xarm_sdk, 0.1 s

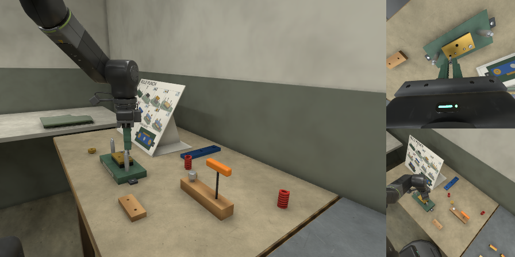R 405 361 90, 0 0 -100, 17 98 0, 9. Base. Camera 330 -331 342, 38 88 -28, 92 -39 2
arm.set_servo_cartesian([404.8, 361.0, 89.6, 179.9, -0.2, 169.9])
arm.set_gripper_position(68)
base.move(0.0, 0.0, 0.0)

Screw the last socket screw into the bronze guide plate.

arm.set_servo_cartesian([404.5, 360.8, 87.9, 179.9, -0.2, 169.9])
arm.set_gripper_position(0)
base.move(0.0, -0.1, 0.0)
